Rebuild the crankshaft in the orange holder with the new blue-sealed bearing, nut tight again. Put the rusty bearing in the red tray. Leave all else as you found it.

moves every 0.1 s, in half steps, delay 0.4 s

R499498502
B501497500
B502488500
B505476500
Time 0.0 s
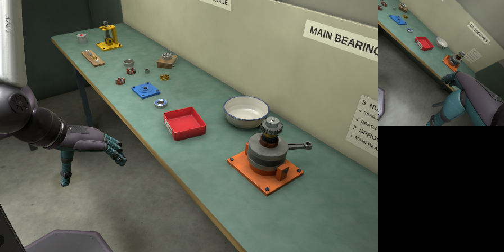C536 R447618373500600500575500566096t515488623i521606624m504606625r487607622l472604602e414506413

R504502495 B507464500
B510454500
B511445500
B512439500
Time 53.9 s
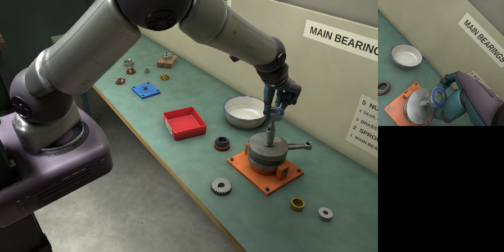C536 R559620433500600500568500574049t515515624i524579625m506580625r490542556l478542551e489524356

R496550499
R497554500
R500552500e524524509
R500550500
R500548500
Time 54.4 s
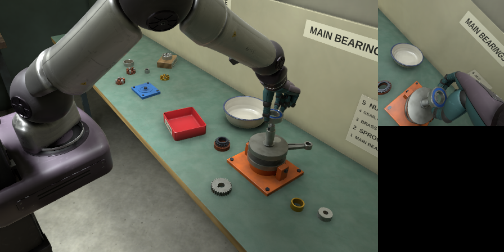C536 R559623433500600500568500574049t515515624i524579625m506580625r490542556l478542551e490525357

R497542500
R497536500t501517498i499491499m500491498
R497526500t500506500i500497500m500497500
R498516499t500499500i500501500m500501500
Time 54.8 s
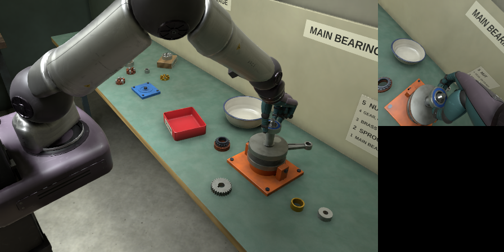C536 R559631433500600500568500574049t514515624i524579625m506580625r490543556l478542551e494529358

Rt500497500i500504500m500503500
R497500500t500496500i500505500m500505500
R497494500
R497488500t501497500i500501500m500501500r500498502l500499502
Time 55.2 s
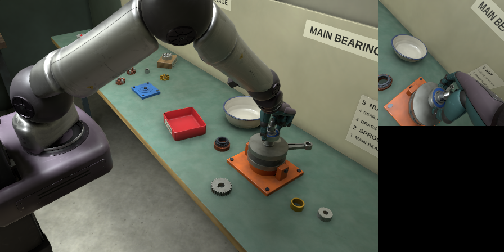C536 R559639434500600500568500574050t513514624i524579625m506580625r490543556l478542551e497531361

R497476500499500502500t501499500r500499503
R499464502496500505500t502507500i500494500m500494500r500498510l501497508
R499466502t501513500i500488500m500488500
R499476502i500488500m500488500
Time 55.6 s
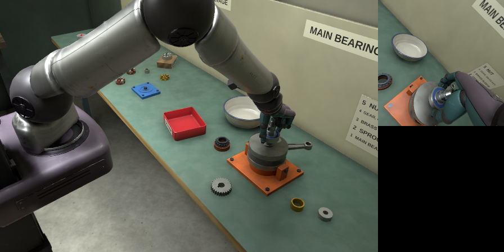C536 R559640433500600500568500574057t513511624i524583625m507584626r490543556l478542551e497531361

R498488499t500506500i500496500
Rt500504499i499497499m500497499
Rt500502500i500496500m500496500
Rt500503500i500496500m500497500
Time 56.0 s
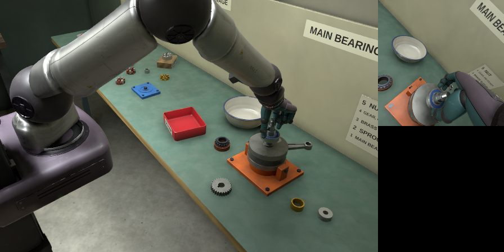C536 R559636434499600499568502574053t515513624i524580625m506581626r490540562l478539556e496530360

R497500500t500504500i500498500m500497500
R497502500t501514497i499494499m500493498r500500497l500501498
R497504500t500502500i500498500m500498500r501500500l500500501
R497508500t500497501i500501501m500502501r500500501l500500501
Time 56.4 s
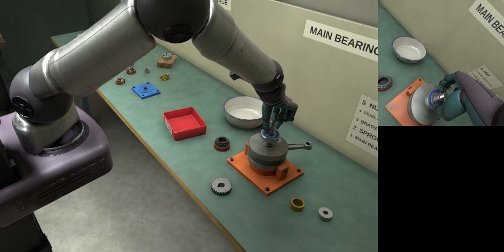C536 R559634434498600498568503574032t515523624i524571625m506570625r490540566l479539559e495530360

R497516500i500503501m500504501
R497524500t500497500i500502500
R497528500t500499500
R497532497
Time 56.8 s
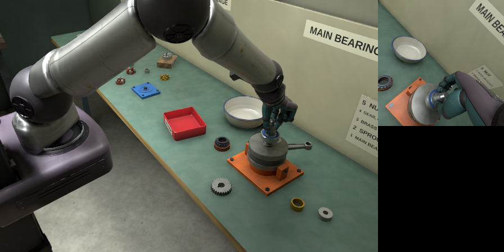C536 R559634433498600498568503573021t515529623i523565625m506565624r490540564l478539558e495530360

R497538497
R497538497
R497536497
R497532497
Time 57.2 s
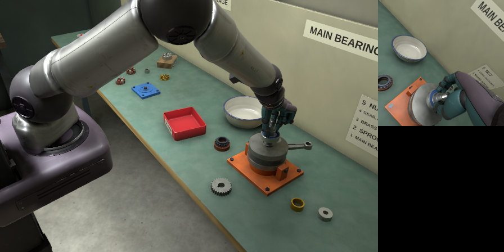C536 R560637434498600499568502574028t515525624i523568625m506568625r490540566l478539560e497531361

R495532496t500502500i501502501
R495536496i501503501
hold
hold
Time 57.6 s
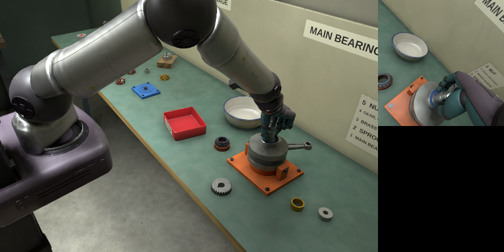C536 R560641434499600499568502574028t515524624i523567625m506567625r490540566l478539560e498533362

Rt500503500i501504501m500503501
hold
Rt500504500m499503502
Ri501505502
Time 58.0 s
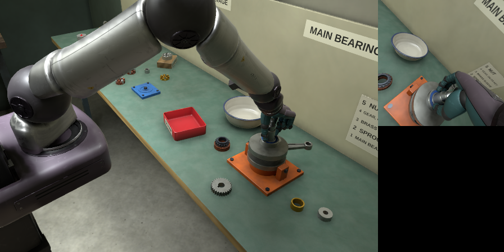C536 R560641434499600499568501573028t515524624i524567625m506567625r490540566l478539560e499533362

R495524496t499490500i500519501m499518501
R495500496t499486500i500524501m500522501
R495468496t500483500i500526500m500523501
R498430499i500523499m500517500e472470477
R500392500498500499500t501498500i500499500m501499500e461458471
R496380499t500502500i500491500m501492500
R488390506i500490501
R474412520i500495500m500495500
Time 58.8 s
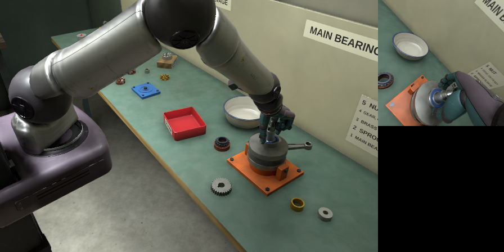C536 R559641434498600499568502574053t514515624i524582626m506584626r490540566l478539560e498532362

R449444541501500498500i500498500
R423478564
R407512577503500497500
R403544579
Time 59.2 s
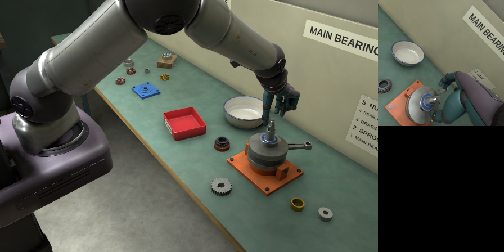C536 R559623434499600498568502573059t515511624i523585625m507585626r490540566l478539560e491525358

R413568569504500498500
R429586556
R441598545
R447606540504500498500
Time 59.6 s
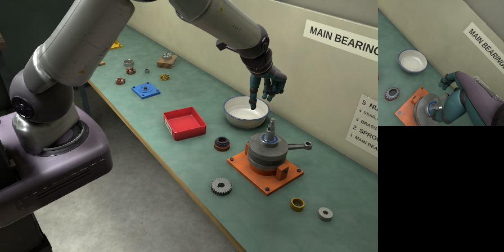C536 R549617443499600498568501573057t515511624i523583625m506583626r490540566l478539560e485516365

R453612536503500497500
R460618530
R468618523
R479604514500500497500
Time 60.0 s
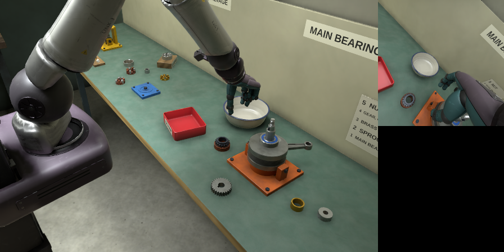C536 R536630454500600500568500574057t515511624i523583625m506583626r490540566l478539560e483511388

R487580507
R493548502
R496524499
hold
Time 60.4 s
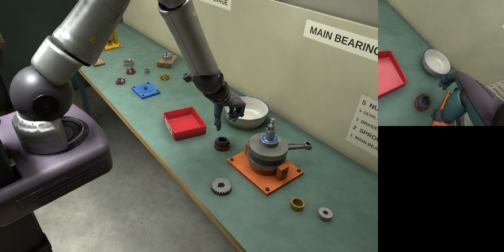C536 R529650460501600502568498574057t515511624i523583625m506583626r490540566l478539560e482518416

hold
hold
hold
hold
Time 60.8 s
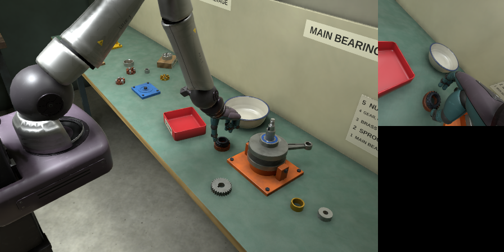C536 R527660461501600502568498574057t515511624i523583625m506583626r490540566l478539560e484526425

hold
hold
R500500497
R501500496
hold
R501498498
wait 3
R498514499
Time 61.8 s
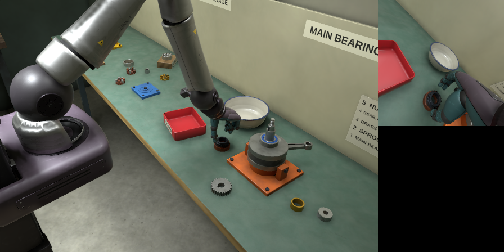C536 R527661461502600501568498574057t515511624i523583625m506583626r490540566l478539560e485527425

R500528500
R500538500
R500538500t500506500i500494500m500494500
R498528499t500512500i500488500m500487500
R498516499i500488500
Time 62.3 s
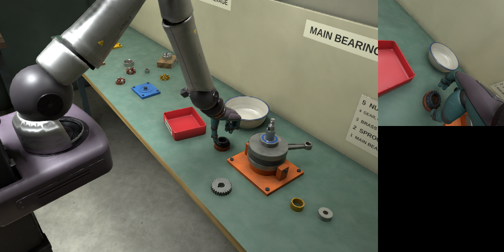C536 R528661461502600502568498574057t515511624i523583625m506583626r490540566l478539560e485527425

R498506499t500502500i500500499m500499499
Rt501508499i500501500m500500499r500500498l501500498
Rt501512498i499499499m500498498r500500497
Rl501500497
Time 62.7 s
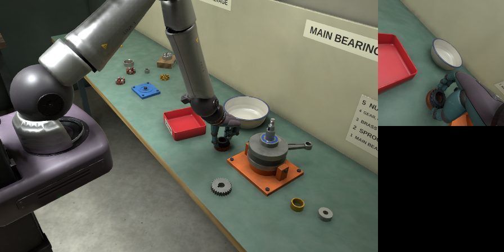C536 R528668461501600501568498574046t515516624i523577625m506577626r490540566l478539560e487532428

Rt501511498i499493499m500492498r500500497
Rr500500497l501500497
R500492497r500500497
R498472496m500493499r500500497l500500498
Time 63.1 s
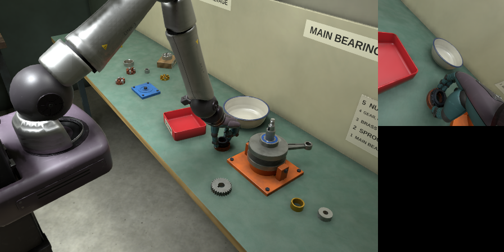C536 R528668461502600502568498574044t515518624i524577625m506577625r490540564l479539558e487533429

R500442497r500501497l500500498
R501410496
R508386491r500501498l500501498
R517374483
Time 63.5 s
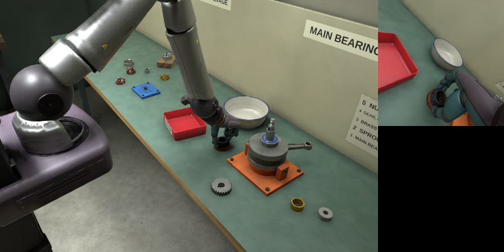C536 R528668461502600501568498574043t515518624i523576625m506576625r490540561l479539555e487533429

R526374475
R536380465r500501499l500501499
R544390458
R553398453
